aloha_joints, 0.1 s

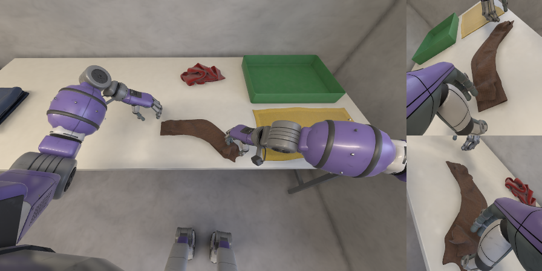R joints 76 54 -93 120 35 -44 39, 396 -95 60, 0 0 -100, 72 69 0, 46, tips 15 16 125, 21 77 126, 4 77 125, -13 77 121. L joints 46 35 -12 79 71 -86 -65, 497 267 83, 0 0 -100, -34 94 0, 46, tips 15 -16 124, 21 -77 125, 4 -77 125, -13 -78 122. Torso joints 487. Base. Head 5 58. Camera 125 6 564, 53 5 -85, 9 -100 0
[0.805, 0.617, -0.205, 1.378, 1.244, -1.499, -1.127, 0.48, 0.015, -0.016, 0.124, 0.021, -0.077, 0.125, 0.004, -0.077, 0.125, -0.013, -0.078, 0.122, 1.321, 0.944, -1.618, 2.091, 0.605, -0.762, 0.685, 0.48, 0.015, 0.016, 0.125, 0.021, 0.077, 0.126, 0.004, 0.077, 0.125, -0.013, 0.077, 0.121, 0.487, 0.000, 0.000, 0.000, 0.088, 1.012]

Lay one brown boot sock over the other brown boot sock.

[0.805, 0.617, -0.205, 1.378, 1.244, -1.499, -1.127, 0.48, 0.015, -0.016, 0.124, 0.021, -0.078, 0.125, 0.004, -0.077, 0.125, -0.013, -0.078, 0.122, 1.313, 0.917, -1.619, 2.043, 0.606, -0.741, 0.674, 0.48, 0.015, 0.016, 0.125, 0.021, 0.077, 0.126, 0.004, 0.077, 0.125, -0.013, 0.077, 0.121, 0.487, 0.000, 0.000, 0.000, 0.089, 1.011]
